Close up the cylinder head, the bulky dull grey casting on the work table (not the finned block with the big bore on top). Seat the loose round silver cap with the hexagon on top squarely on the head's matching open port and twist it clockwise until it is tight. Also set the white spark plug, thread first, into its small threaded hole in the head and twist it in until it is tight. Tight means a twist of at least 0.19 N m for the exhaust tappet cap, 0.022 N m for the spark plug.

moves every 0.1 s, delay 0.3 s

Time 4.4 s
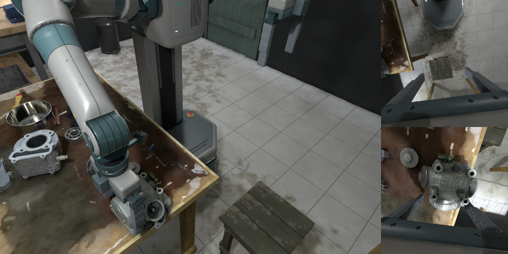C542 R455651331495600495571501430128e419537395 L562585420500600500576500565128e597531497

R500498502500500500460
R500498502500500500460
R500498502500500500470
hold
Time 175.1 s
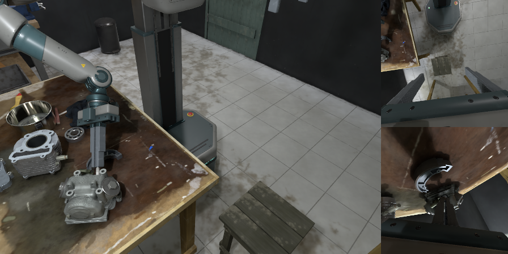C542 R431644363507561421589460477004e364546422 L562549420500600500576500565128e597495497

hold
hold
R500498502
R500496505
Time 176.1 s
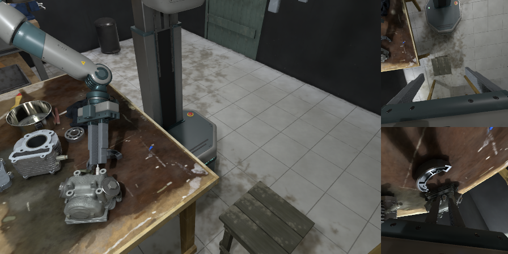C542 R431641366507561421589461477024e364540422 L562549420500600500576500565128e597495497

R499461475519492510540e507440499
R499465471519491509540
R500471471519490508540
R500477472519490507522
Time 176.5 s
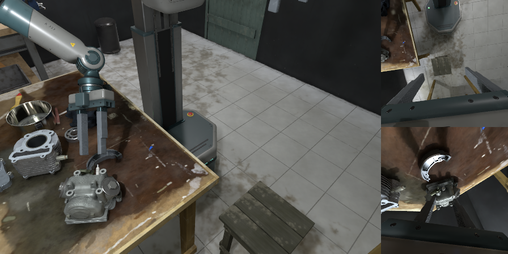C542 R430629363505574433594473478078e364520422 L562549420500600500576500565128e597495497

R500485473519490506500e529472482
R500495473519489506500e533482477
R500502474519489505500e537490473
R500506474518489505500e538500471
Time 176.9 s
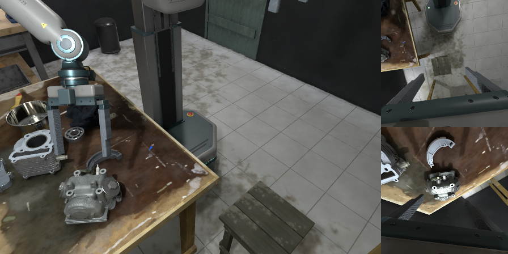C542 R429621353504586449598486484127e369509420 L562549420500600500576500565128e597495497

R500508474518489504500e539507470
R500510475518489503500e543514468
R501510479516490502500e540518471
R502508483513492502500
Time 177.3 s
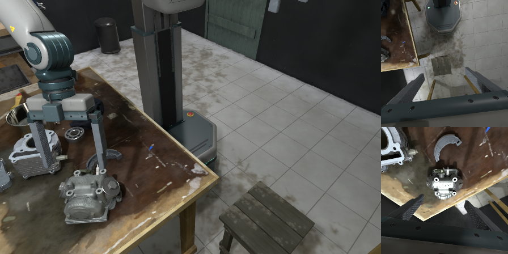C542 R429621342502596473600497496127e384504409 L562549420500600500576500565128e597494497

R502505490508494501500
R501502495
R499500500501499500500
hold
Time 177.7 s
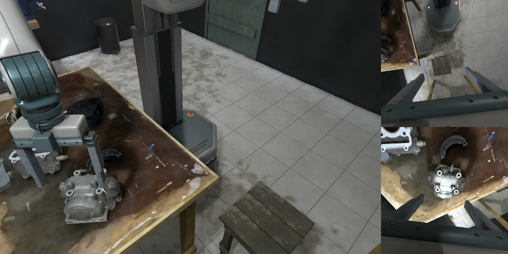C542 R429624334500600491600500506127e394508402 L562549419500600500576500565128e597494497

R499498502500500500500
hold
hold
hold
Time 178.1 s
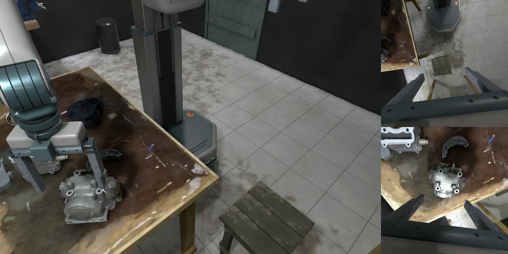C542 R429625333500600495600500509127e397510400 L562549420500600500576500565128e597494497

R500500502 L500501502
R500505502e504509498 L500506502e497509497
R500514502e504518498 L500515502e497518497
R500523501e503527498 L500524502e498527497
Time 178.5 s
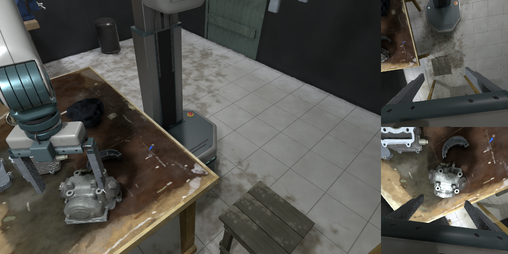C542 R429625333500600495600500509127e397510400 L562549420500600500576500565128e597495497

R500530501e504531497 L500531501e499530497
R500529501e504530497 L500529502e499529497
R500527502e504528497 L500527502e499528498
R501522502e503526498 L500523502e498526498
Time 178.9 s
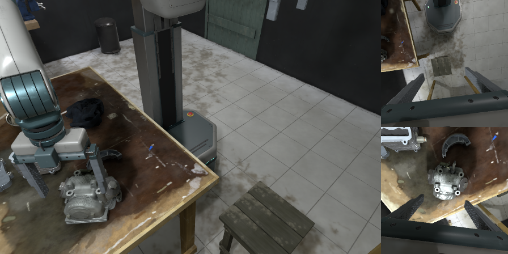C542 R429633333500600495600500509127e397517400 L562557420500600500576500565128e597502497

R500520502e503525499 L500522502e497526497
R500522502e503527499 L500523502e497527497
R500523501e503527499 L500524502e497527497
R500520502e502526499 L500521502e497525498
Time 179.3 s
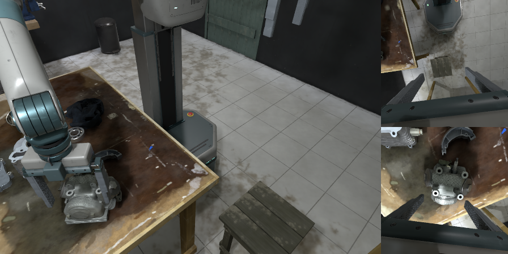C542 R429642333500600495600500509127e397526400 L562566420500600500576500565128e597511497

R500512501e501519500 L500513502e496518498
hold
hold
hold
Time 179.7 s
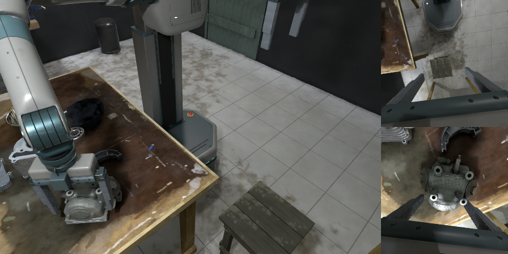C542 R429650333500600495600500509127e397535400 L562574420500600500576500565128e597519497

R500499502
hold
hold
R500499501
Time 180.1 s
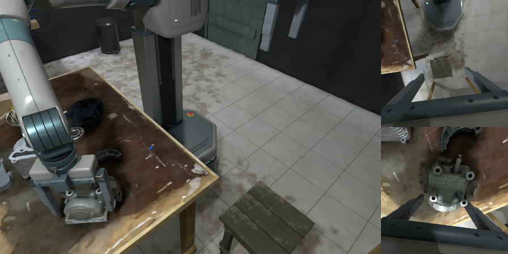C542 R429650333500600495600500509127e397535400 L562574420500600500576500565128e597519497

R500500501
R499502500
R499504499
R499504498
R500504499
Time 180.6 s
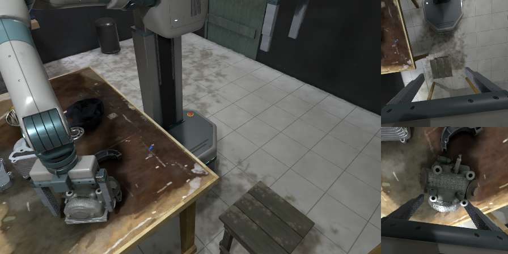C542 R429651332500600495600500509127e397536400 L562574420500600500576500565128e597519497

R501502500
hold
hold
R500498501499500500460
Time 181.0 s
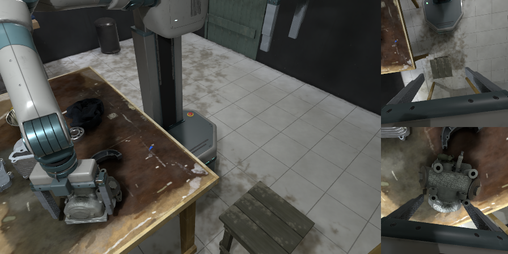C542 R429653331500600495600500509127e398537399 L562574420500600500576500565128e597519497

R500498501500500500460
R499498501500500500460
R499498502500500500488
hold
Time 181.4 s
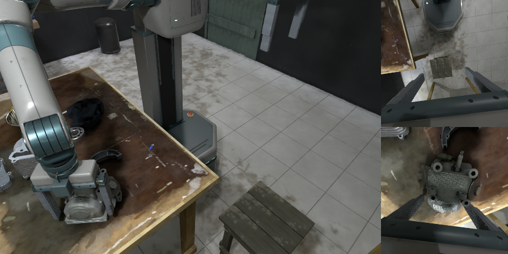C542 R429653331500600494600500509095e398537399 L562574420500600500576500565128e597519497

hold
R500498502
R501498501500502500500
R502498500500504500500
R505498498500508500500
R507498496499513500500
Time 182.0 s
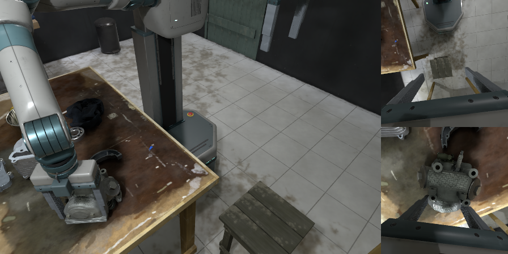C542 R429653331500600494600500509096e398537399 L562574420500600500576500565128e597519497

R511498494499517500500
R514498493499520500500
R516498493499522500500
R517498495499522500500
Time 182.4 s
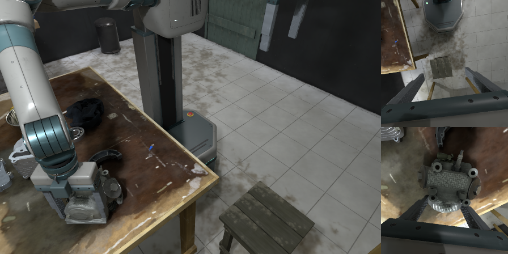C542 R430653330500600495600500497095e401537398 L562574420500600500576500565128e597519497

R519497497499522500500
R521497500499522500500
R523497502500522500500
R525497504500522500500
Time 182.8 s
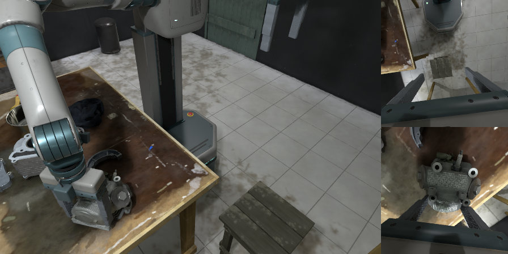C542 R435653328498600494596500472095e408536396 L562574420500600500576500565128e597520497

R527497507500521500500
R529497510500521500500e531492494
R529497511500518500500e530492495
R526497512500516499500e526493496
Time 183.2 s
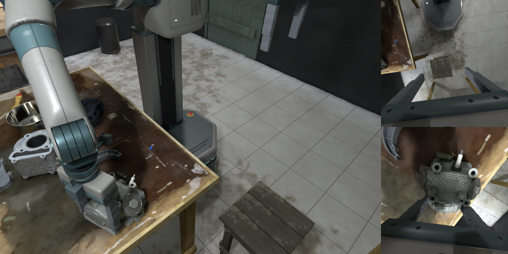C542 R442653329496600494586500448096e415533394 L562574420500600500576500565128e597519497

R521497511500511499500e519497497
R515497508501508499500 L500499502
R510496506
hold
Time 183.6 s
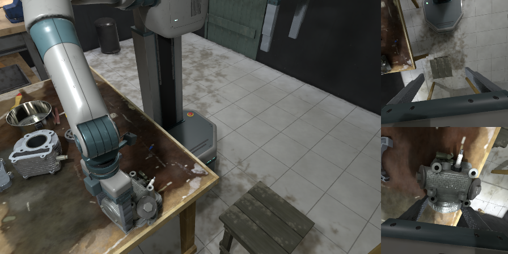C542 R450653331495600494575500434096e423530393 L562574420500600500576500565128e597519497

R503496502500501500500
hold
hold
R501496502500501500532
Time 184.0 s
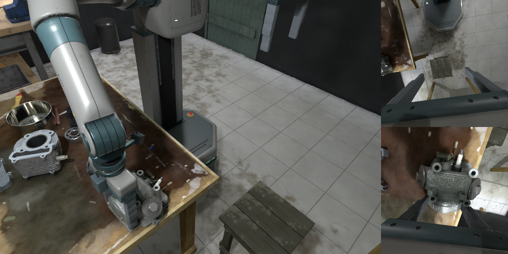C542 R453653333495600495571500430096e426529393 L562574420500600500576500565128e597519497

hold
hold
hold
hold
